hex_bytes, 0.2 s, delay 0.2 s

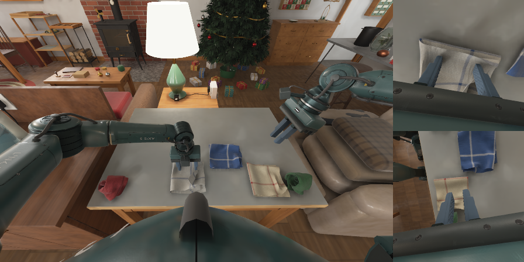R 264 349 321, -34 94 -3, -9 0 100, 18. L -38 543 326, 3 100 0, 100 -3 1, 58. Base. Head 0 45. Camera 1319, 0 71 71, 100 0 0

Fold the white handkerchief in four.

800800800800800800D687FF8608017F4807806187800800800800800
